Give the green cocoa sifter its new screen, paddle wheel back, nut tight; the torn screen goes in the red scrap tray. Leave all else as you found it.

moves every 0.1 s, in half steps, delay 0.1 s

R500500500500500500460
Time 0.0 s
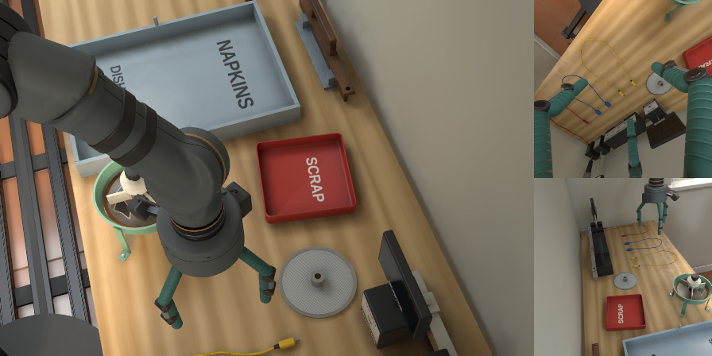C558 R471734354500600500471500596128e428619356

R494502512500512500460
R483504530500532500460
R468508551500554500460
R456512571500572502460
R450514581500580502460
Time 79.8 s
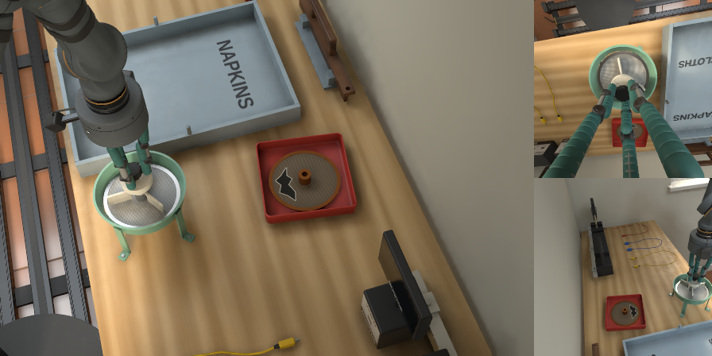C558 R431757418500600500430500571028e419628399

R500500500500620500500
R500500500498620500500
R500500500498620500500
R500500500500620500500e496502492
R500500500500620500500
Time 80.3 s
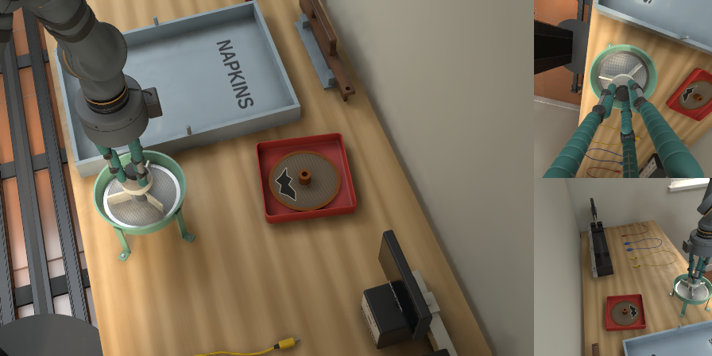C558 R431757418500600500535500594028e419628399

R500500500498620500500
R500500500498620500500
R500500500500620500500
R500500500500618500500
R500500500498610500500
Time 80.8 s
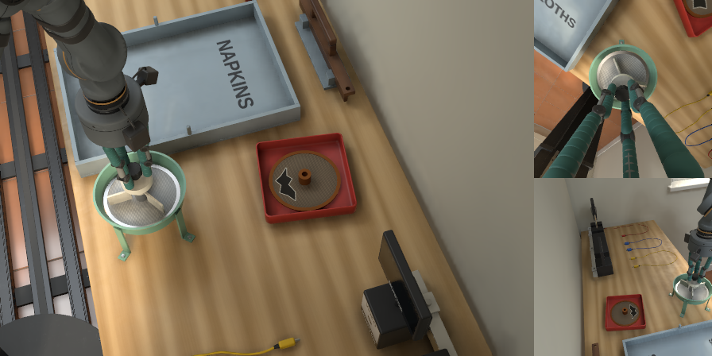C558 R431757418500600500600500509028e418629398

R500500500498570500500
R500500500500526500500
hold
hold
R500500500500450500510
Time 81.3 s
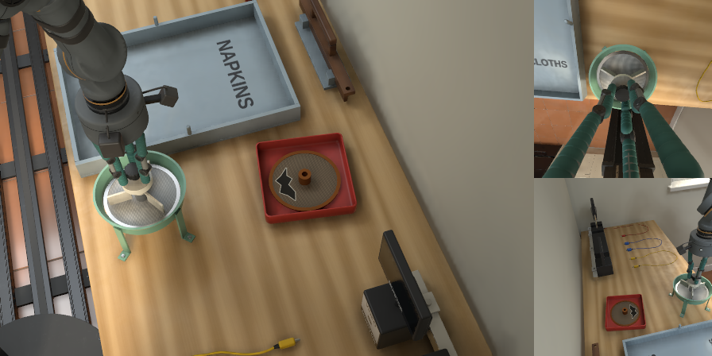C558 R431757418500600500590500457028e418629398

R500500500500400500509e498500496
R500500500500382500500
R498498500500382500500
R500498500500380500500
R500500500500380500500
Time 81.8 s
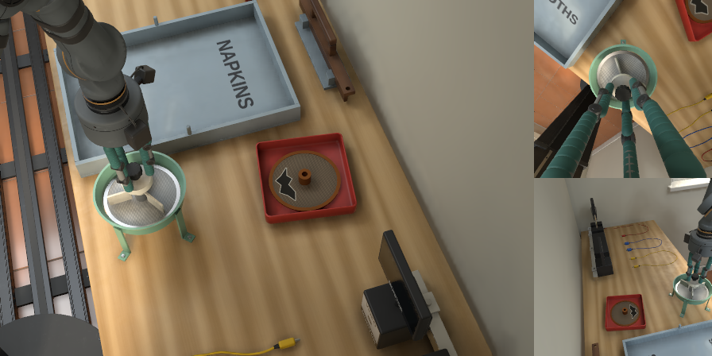C558 R431757418500600500593500536037e418629398

R500500500500380500500
R500500500500380500500
R500500500500382502500
R500500500500382502500
R500500500500380500500
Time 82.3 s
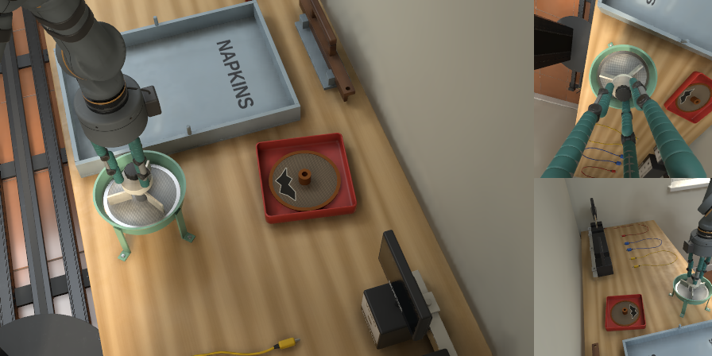C558 R431757418500600500508500600037e419628399

R500500500500378500500
R500500500500378500500
R500500500500380500500
R500502500500380500500e500502500
R500502500500382500500
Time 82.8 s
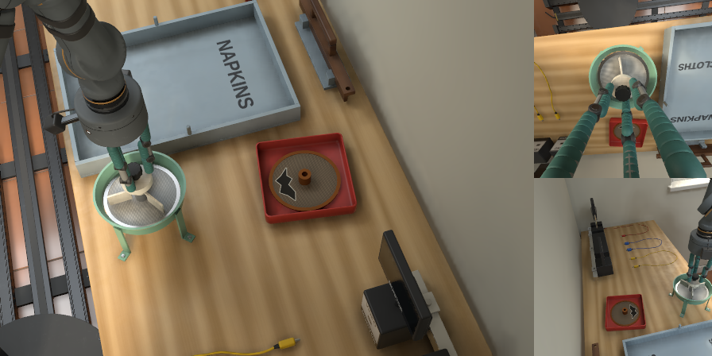C558 R431757418500600500413500550037e419628400

R500500500500380500500
R500500500500380502500
R500500502500382502500
R500500500500380500500
R500498500500380500500
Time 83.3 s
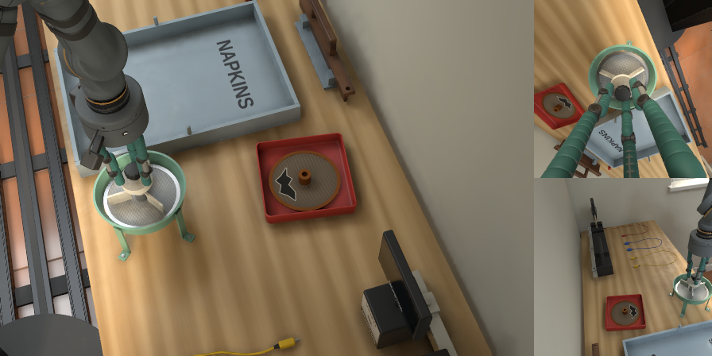C558 R431757418499600500417500444037e420628401

R500498500500380500500e496500496
R500500500500380500500
R500500498500396500485
R500500500500480500500
R500502500500570500500
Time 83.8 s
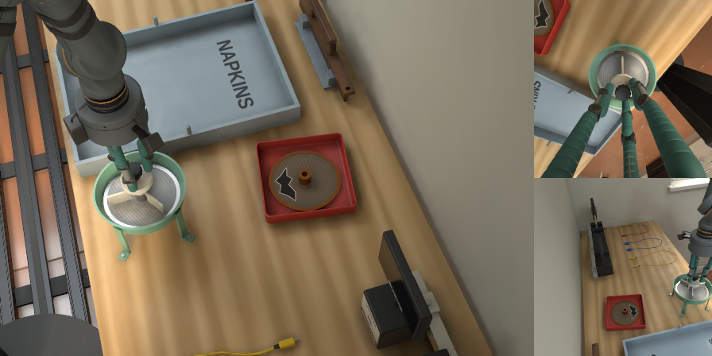C558 R431757418500600500511500401035e420627401

R500502500500612500500
R500502500500620500500
R500502500500622500492
R500502500500622500500e498504494
R500502500500620500500
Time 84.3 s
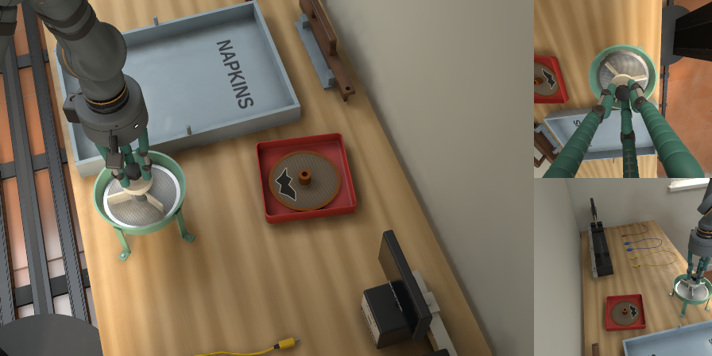C558 R431757418500600500428500430028e420627401

R500502500500620500500
R500502500498618500500
R500502500498620500500
R500502500500620500500
R500502500500620500500
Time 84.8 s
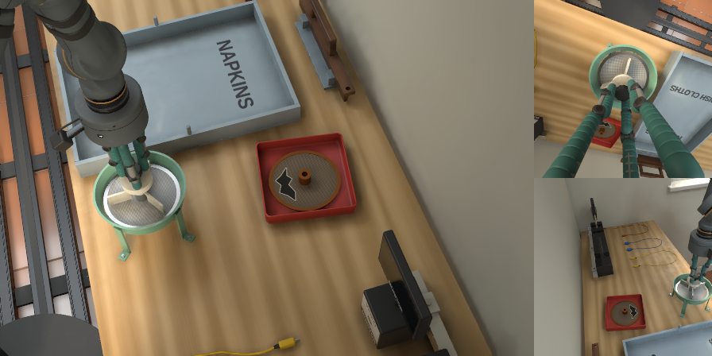C558 R431757418500600500406500534028e419628400

R500502500500620500500
R500502500500620500500
R500502500500620500500e496504492
R500502500500620500500
R500502500500620500500
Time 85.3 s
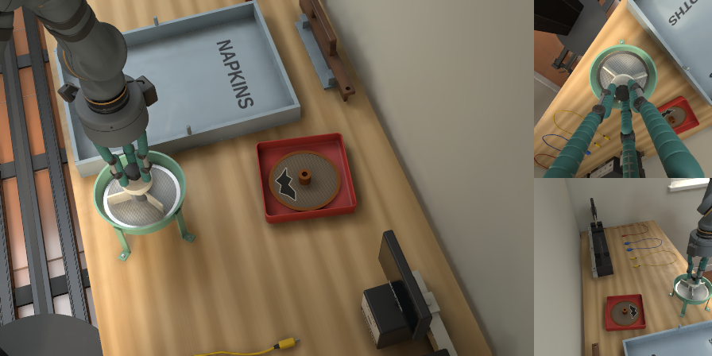C558 R431757418500600500491500600028e419628399

R500502500498620500500
R500502500498620500500
R500502500500620500500
R500502500500620500500
R500502500498620500500e496504494
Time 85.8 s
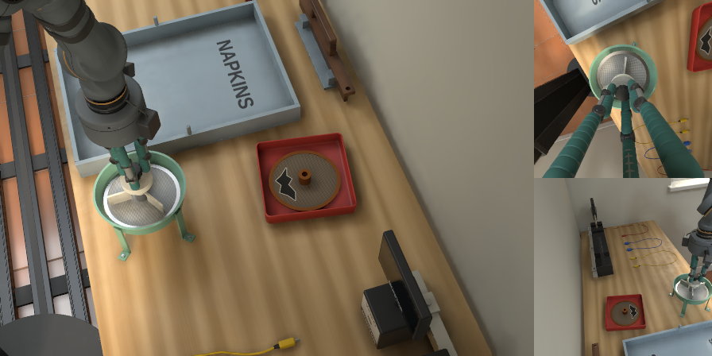C558 R431757418500600500586500552028e419629398

R500502500498620500500
R500502500500612500500
R500502500500570500500
R500502500500526500500
hold
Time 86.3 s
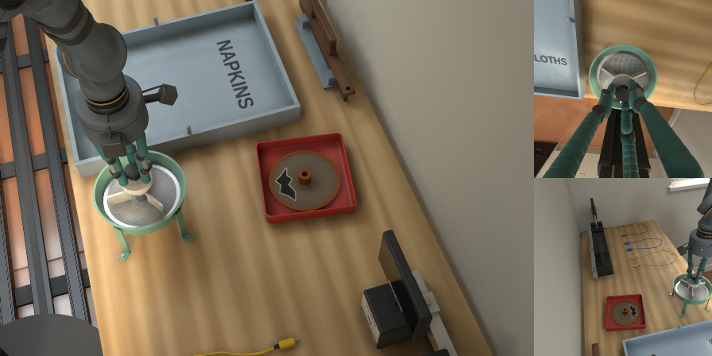C558 R431757418500600500591500459028e418629397

hold
R500502500500450500510
R500502500500402500508
R500502500500384500500
R500500500500384500500
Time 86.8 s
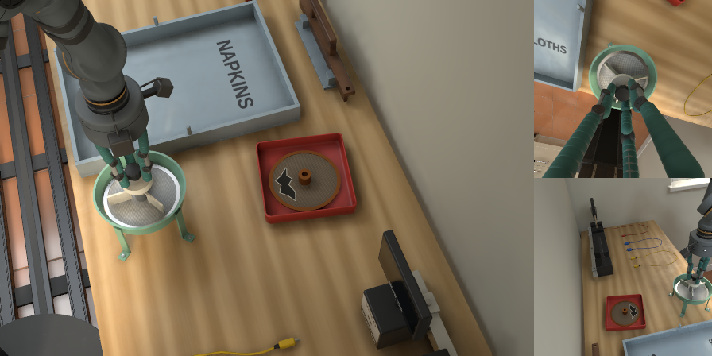C558 R431757418500600500600500490032e418629398

R500498500500384500500
R500498502500384500500
R500500502500384500500
R500500500500384500500
R500500500500384500500
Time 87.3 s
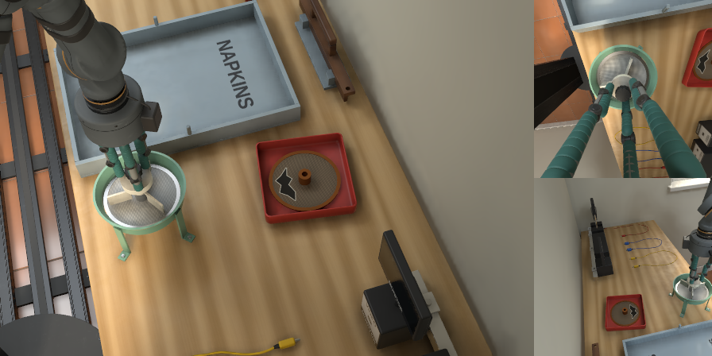C558 R431757418500600500555500584036e419629399

R500500500500384500500
R500500500500384502500
R500500500500384502500
R500500500500386500500
R500500500500384500500e498502498
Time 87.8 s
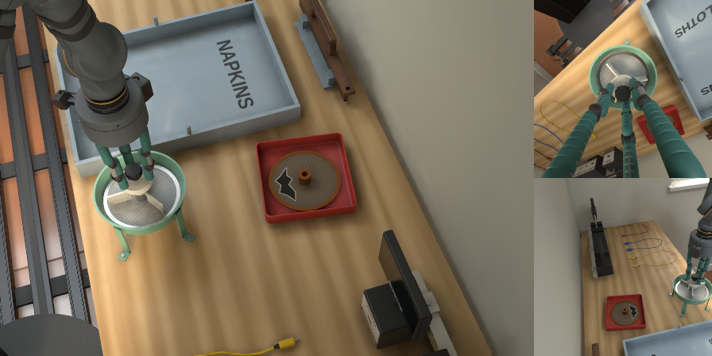C558 R431757418500600500452500588036e420628400

R500500500500384500500
R500500498500384500500
R500500500500384500500
R500500502500384500500
R500500500500384500500
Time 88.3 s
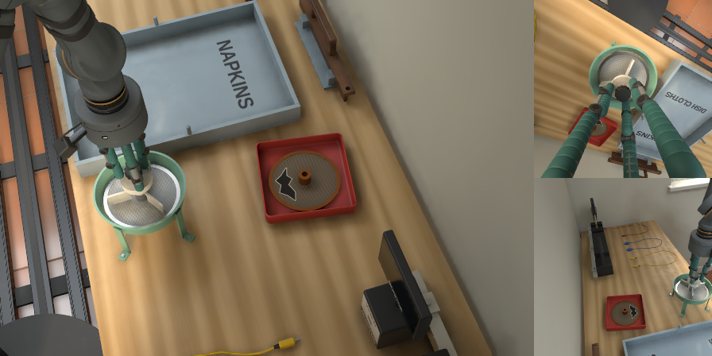C558 R431757418500600500400500498036e419628400

R500500500500384500500
R500500500500386500500
R500502500500386500500e498502496
R500500500500384500500
R500500498500400500486
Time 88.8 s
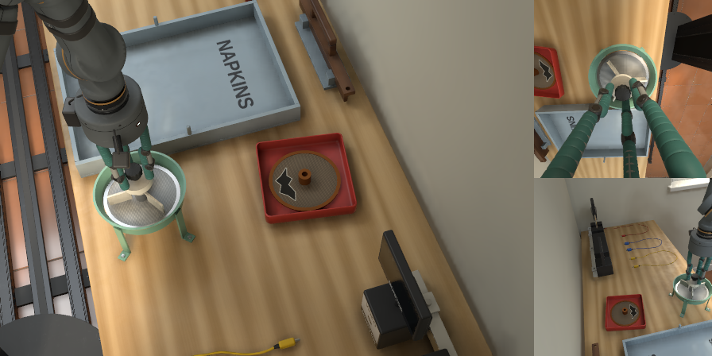C558 R431757418500600501455501411036e420628401

R500500500498478500500
R500502500498564500500
R502500500500604500500
R500500500500610500500
R500500500500610500500
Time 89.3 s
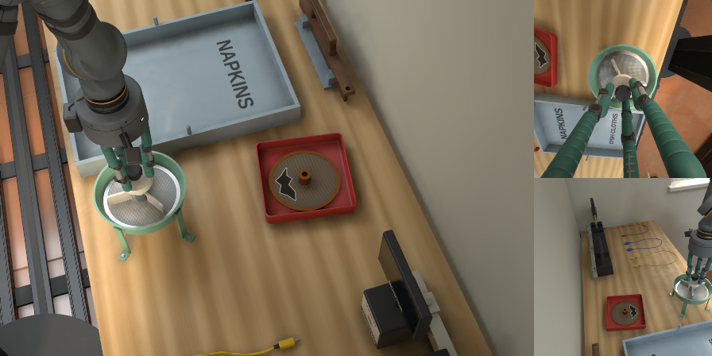C558 R431757418500600500453500412034e420628401

R500500500500612500500
R500500500500612500500
R500500500500610500493e498500494
R500500500500610500504
R500500500500612500500
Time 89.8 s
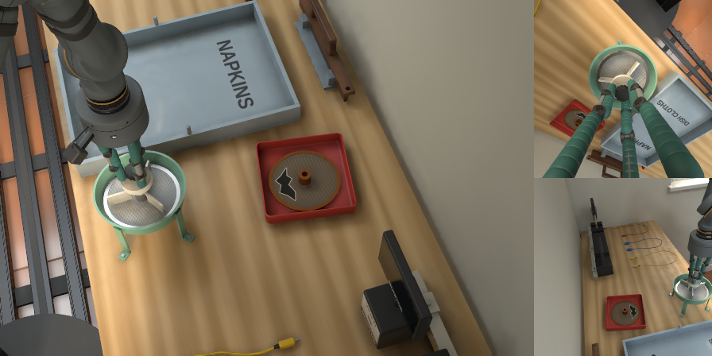C558 R431757418500600500400500496027e420628401

R500500500498612500500e496502494
R500500500498612500490
R500500500500610498500
R500500500500610498500
R500500500498610500500
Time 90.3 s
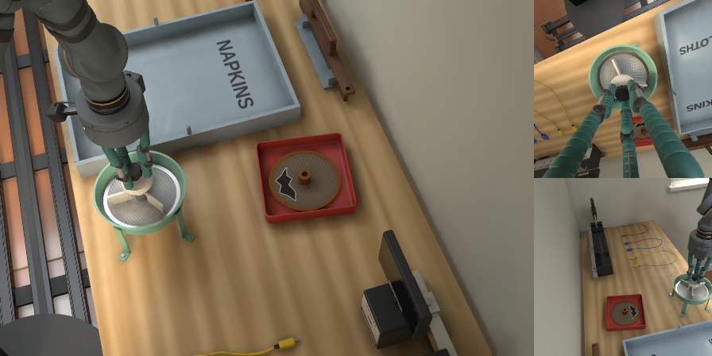C558 R431757418500600500446500584027e419629399

R500500500498612500500
R500500500498612498500
R500500500498610500500
R500500500500612500500
R500500500498604500500
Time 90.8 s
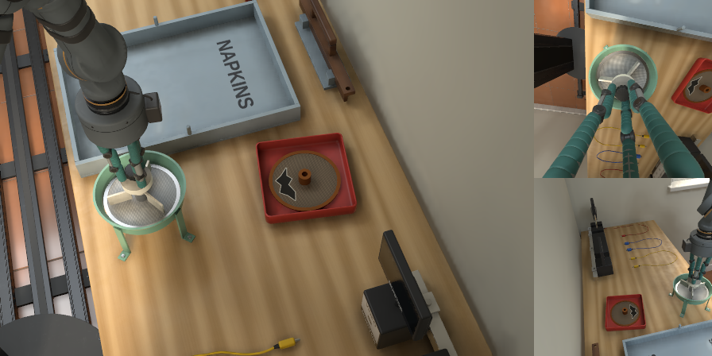C558 R431757418500600500546500589027e419629399

R500500500498566500500
R500500500500524500500
hold
hold
R500500500500514500500
